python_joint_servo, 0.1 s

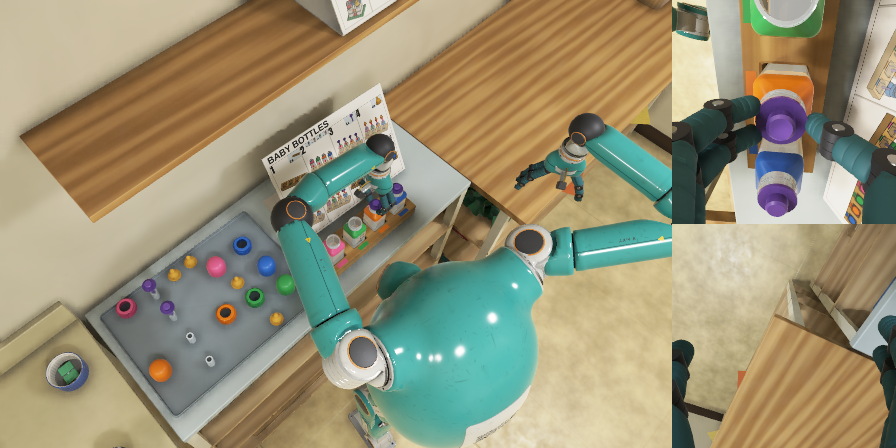R joints 85 146 -58 135 128 -96 -26, 150 -429 281, 0 0 -100, 75 66 0, 126, tips 0 -75 146, 12 74 147, -12 74 147. L joints 109 21 -84 80 -73 82 91, 410 -91 134, -5 -1 -100, 98 20 -5, 30, tips 0 24 146, 12 -24 147, -12 -23 146. Torso joints 485. Base. Camera -221 445 1453, 41 -27 -87, -52 -85 2
right.servo_j([1.477, 2.551, -1.008, 2.364, 2.238, -1.669, -0.461])
right.gripper.move(0.126)
right.move_thumb(0.000, -0.075, 0.146)
right.move_index(0.012, 0.074, 0.147)
right.move_middle(-0.012, 0.074, 0.147)
left.servo_j([1.897, 0.365, -1.466, 1.394, -1.283, 1.432, 1.582])
left.gripper.move(0.030)
left.move_thumb(0.000, 0.024, 0.146)
left.move_index(0.012, -0.024, 0.147)
left.move_middle(-0.012, -0.023, 0.146)
torso.move(0.485)
base.move(0.000, 0.000, 0.000)

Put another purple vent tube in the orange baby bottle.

right.servo_j([1.477, 2.551, -1.007, 2.364, 2.238, -1.669, -0.461])
left.servo_j([1.899, 0.364, -1.467, 1.390, -1.282, 1.436, 1.579])
left.gripper.move(0.031)
left.move_thumb(0.000, 0.025, 0.146)
left.move_index(0.012, -0.025, 0.147)
left.move_middle(-0.012, -0.024, 0.146)
